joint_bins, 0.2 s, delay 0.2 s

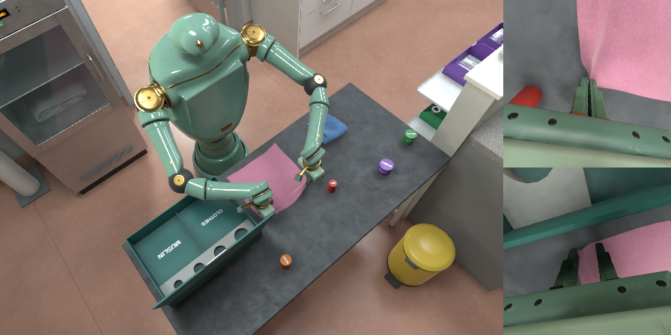R joints 69 19 -76 70 96 -103 -6, 545 -120 13, 0 -1 -100, -100 4 0, 27. L joints 78 22 -88 71 103 -95 -14, 551 131 26, 1 0 -100, -100 5 -1, 2. Torso joints 334. Base. Camera 1036 -439 1398, -43 26 -86, 62 78 -8

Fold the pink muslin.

127 129 128 129 127 129 128 46 128 128 128 128 128 128 128 0 128 128 128 128
